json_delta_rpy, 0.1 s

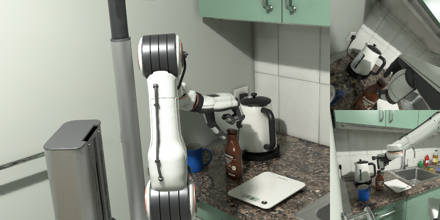R 207 557 183, 34 25 -91, 73 53 42, 27, tips 21 33 177, 21 101 178, 9 61 104, -14 57 93, -31 55 84. Camera 226 -1113 793, -14 94 -30, 99 12 -8

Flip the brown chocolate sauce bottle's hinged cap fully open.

{"arm": {"position": {"x": 0.2, "y": 1.6, "z": 0.7}}}
